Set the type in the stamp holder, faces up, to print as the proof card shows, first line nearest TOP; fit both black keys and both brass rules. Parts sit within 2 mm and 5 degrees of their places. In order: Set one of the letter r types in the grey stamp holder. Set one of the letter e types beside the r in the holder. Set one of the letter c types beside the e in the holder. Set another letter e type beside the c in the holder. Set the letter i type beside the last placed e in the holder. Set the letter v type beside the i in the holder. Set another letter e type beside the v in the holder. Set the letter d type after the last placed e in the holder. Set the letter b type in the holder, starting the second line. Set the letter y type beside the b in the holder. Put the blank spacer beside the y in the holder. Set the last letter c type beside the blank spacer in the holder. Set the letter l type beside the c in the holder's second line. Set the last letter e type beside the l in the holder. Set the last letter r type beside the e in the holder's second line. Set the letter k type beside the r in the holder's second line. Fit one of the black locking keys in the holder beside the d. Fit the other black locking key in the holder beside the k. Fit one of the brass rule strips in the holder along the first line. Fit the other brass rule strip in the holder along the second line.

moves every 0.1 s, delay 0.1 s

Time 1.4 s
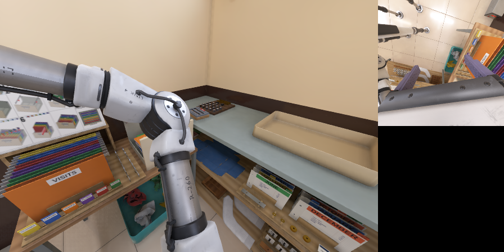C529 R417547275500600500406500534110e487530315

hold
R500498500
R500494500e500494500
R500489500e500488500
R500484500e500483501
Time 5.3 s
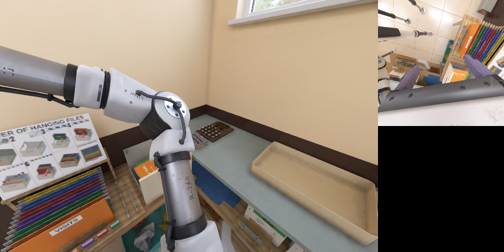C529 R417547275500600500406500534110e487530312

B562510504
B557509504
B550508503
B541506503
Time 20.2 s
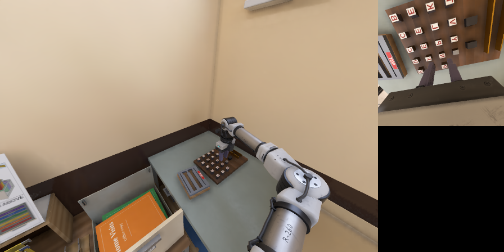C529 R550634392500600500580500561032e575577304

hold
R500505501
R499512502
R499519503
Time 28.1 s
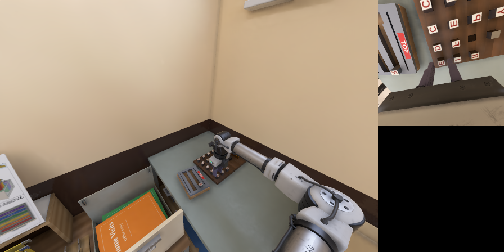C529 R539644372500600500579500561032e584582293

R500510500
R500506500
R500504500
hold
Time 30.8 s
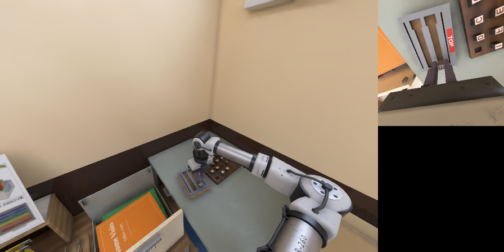C529 R512637358499600500588501548017e580578298

hold
hold
R500501501
R500504501
R500506500500501499500
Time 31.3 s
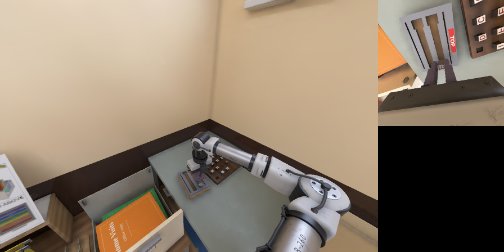C529 R512638359499600500588501548017e580578298

R500506500
R500505500500500500500
R501506500
R501506500
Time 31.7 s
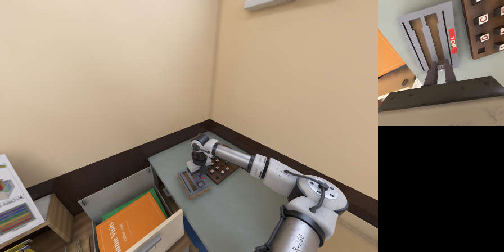C529 R512640359500600500588501547017e580579298

R500506500
R500506500
R500505499
R501505498
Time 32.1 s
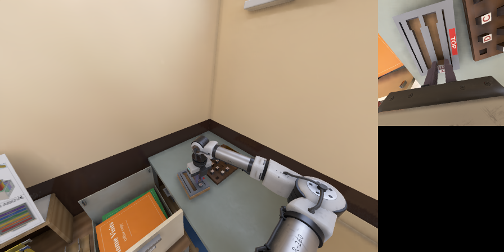C529 R512643359500600500588500547017e580580298

R501505498
R501505498
R501504499500500500510
R501503499499500500507
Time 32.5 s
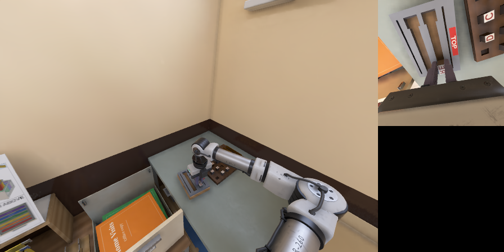C529 R513644358499600500588500547017e581581298

R500502499
hold
hold
hold
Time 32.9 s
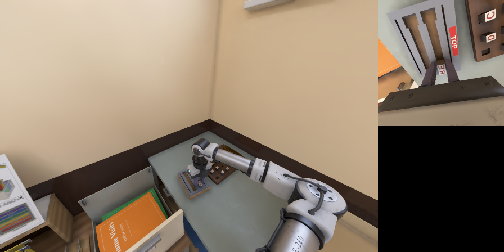C529 R513645358499600499588501547024e581581298

hold
R500500500
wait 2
R500493500
R501486501
R503481506
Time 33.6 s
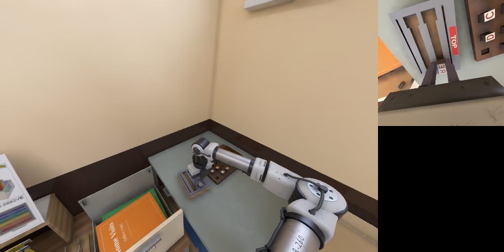C529 R513642358499600499588501547024e581580298

R506482513500499500508
R512489525500497499500
R517499535500494499500
R519505540501491500500
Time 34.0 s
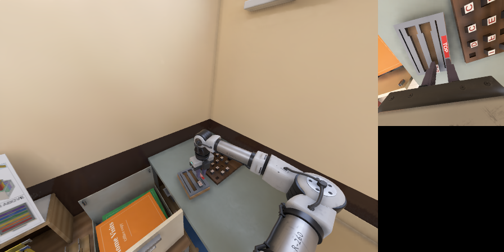C529 R516637366500600499587500550029e579577299

R519507540501491500500
R518508536501493500500
R515510531501495500500
R511510524
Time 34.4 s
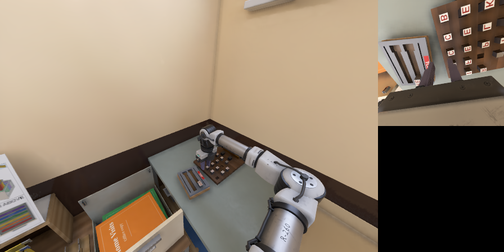C529 R524640382500600500580500560032e574579305

R508508517
R505505509
hold
hold
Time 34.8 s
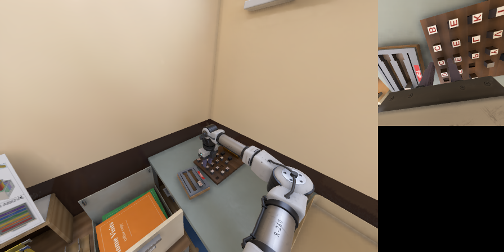C529 R526643388500600500579500561032e571581309

hold
R500505500
R500510500
R500512500
R500510500
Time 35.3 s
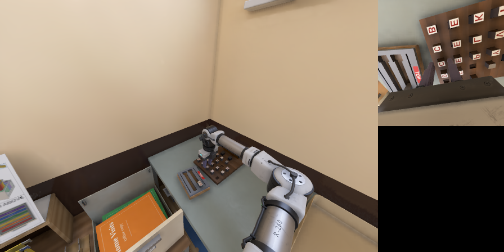C529 R526646388500600500579500561032e571583309

R500507500
R500505500
hold
hold
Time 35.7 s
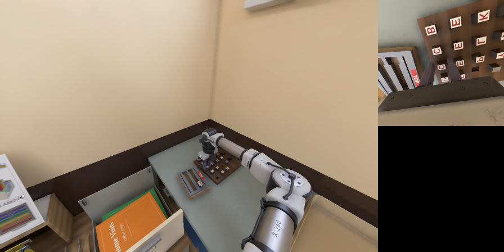C529 R527649388500600501579500561032e571584309

R500500500500499500468
hold
hold
hold
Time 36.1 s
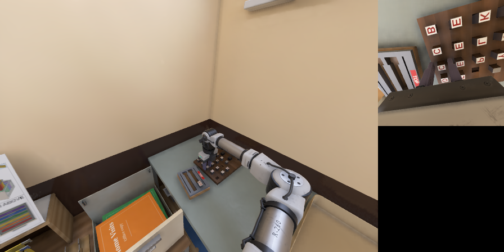C529 R527649388500600501579500561032e571584309

hold
hold
hold
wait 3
R500493500
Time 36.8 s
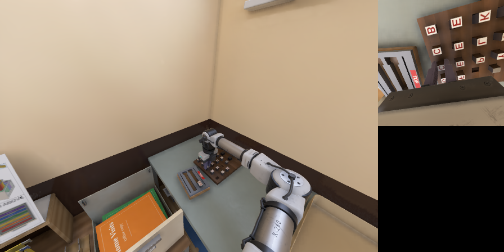C529 R527649388500600501579500561017e571584309

R500485499
R499477498e501493499
R497473495500501500500e501490499
R490475485499504500500
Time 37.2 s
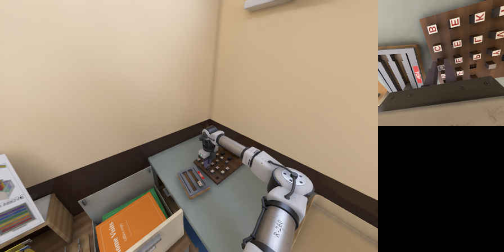C529 R526643387500600501579500561017e572582308

R482479473499507500500
R478488465500509500500
R476498462499509500500
R478503465499507501500
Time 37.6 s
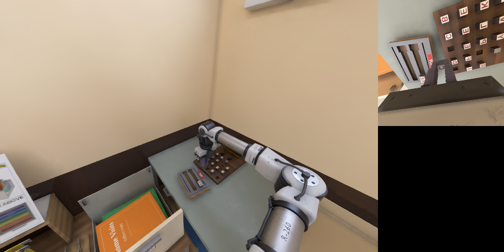C529 R519634375500600501585500553017e576576304

R481504469499505501500
R485504476
R488504482
R494503491
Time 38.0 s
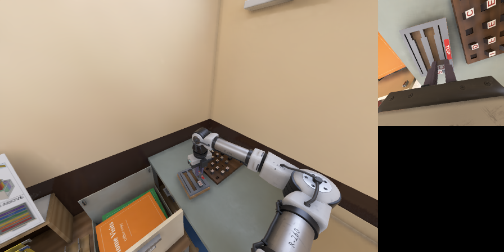C529 R511636363500600500588501547017e578576301

R498501497
hold
R500500500
hold
R500503500
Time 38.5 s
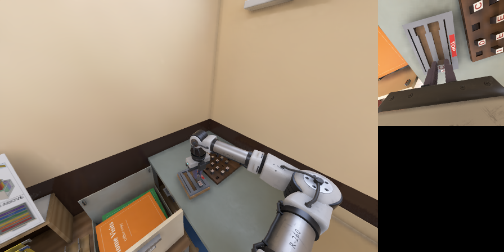C529 R510637362499600499588501548017e578577301

R500505500
R500506500499500499500
R500506500
R500506500
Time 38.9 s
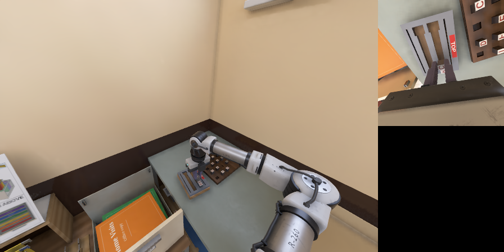C529 R510638362500600498588501548017e578577301

R500506500
R500506500
R500506500
R500505500
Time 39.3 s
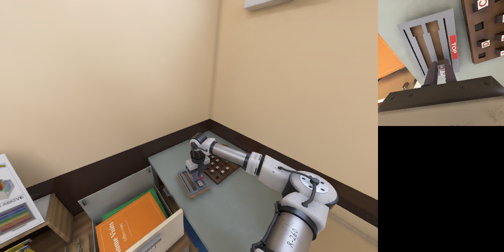C529 R510641362500600498588501547017e578578301

R501505499
R501505498
R501505498
R501505499
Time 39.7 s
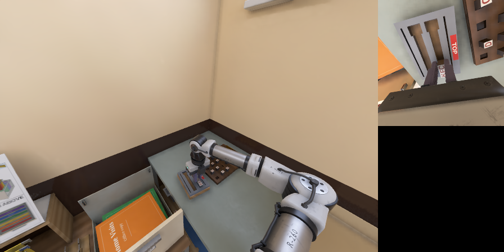C529 R511643361500600499588500548017e578580301

R501504499500500500510
R501502499500500500507
hold
hold
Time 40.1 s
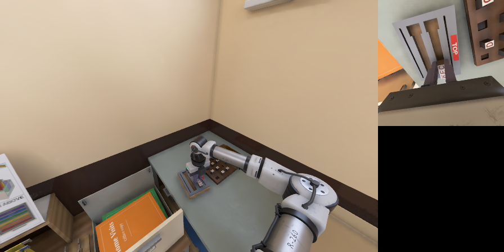C529 R511644361500600499588500548017e578580301

hold
hold
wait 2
R500493500
R500486501
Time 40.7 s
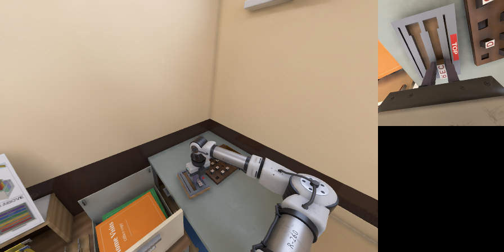C529 R511644361500600499588500548024e578580301

R505481507
R512481516500500500508
R521489528500497500500
R528499538500494500500e494505508
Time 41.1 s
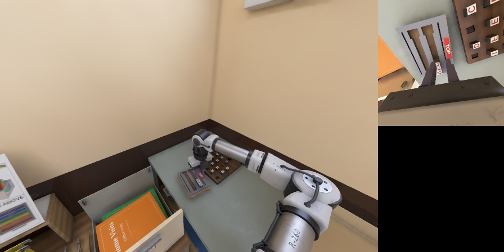C529 R514637366500600499588501548024e578577301

R532505543501491500500
R532507543501491500500
R530508540501493499500
R526510535501495499500
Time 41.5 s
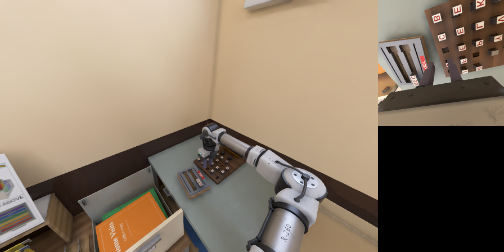C529 R529639385500600499581500559032e573579307

R520510528501497500500
R514510520
R507506510
R503503503
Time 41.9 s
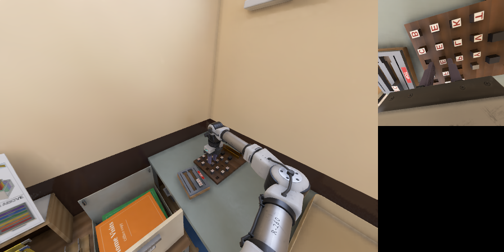C529 R535643394500600500579500561032e570581310

hold
R500500500
R499501500
R499505500
R500510500
